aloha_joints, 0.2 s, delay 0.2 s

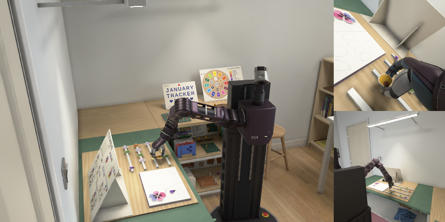R joints 145 58 80 118 -59 -65 -129, 19 -571 861, 5 0 -100, 36 -93 2, 32, tips 12 17 104, 19 61 105, 6 62 105, -8 34 53, -18 33 48. Torso joints 592. Base. Camera 1602 -649 1819, -92 8 -39, 10 99 -3
[2.535, 1.007, 1.389, 2.062, -1.032, -1.130, -2.254, 0.39, 0.012, 0.017, 0.104, 0.019, 0.061, 0.105, 0.006, 0.062, 0.105, -0.008, 0.034, 0.053, -0.018, 0.033, 0.048, 0.592, 0.000, 0.000, 0.000]

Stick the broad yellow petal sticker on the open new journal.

[2.496, 0.929, 1.537, 2.024, -1.311, -1.220, -2.527, 0.35, 0.012, 0.020, 0.104, 0.019, 0.060, 0.105, 0.006, 0.060, 0.104, -0.008, 0.034, 0.053, -0.018, 0.033, 0.048, 0.592, 0.000, 0.000, 0.000]
